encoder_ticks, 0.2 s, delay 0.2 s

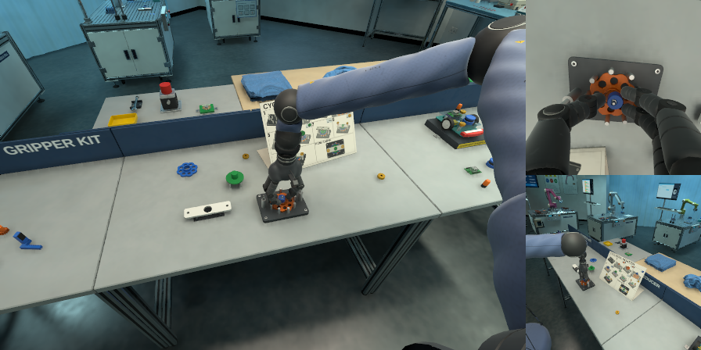R joints 98 41 -117 110 -67 -2 66, 702 -228 55, 0 0 -100, -3 100 0, 24, tips 0 -24 177, 15 21 178, -15 25 177. Torso joints 788. Base. Head -13 44. Camera 138 -25 747, 70 -16 -70, -23 -97 0
3168,2510,712,3298,1284,2030,2795,24,0,-24,177,15,21,178,-15,25,177,788,0,0,2048,1899,2550

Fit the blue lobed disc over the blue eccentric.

3208,2515,716,3316,1265,2060,2807,27,0,-26,177,15,24,178,-15,24,178,787,0,0,2048,1899,2549
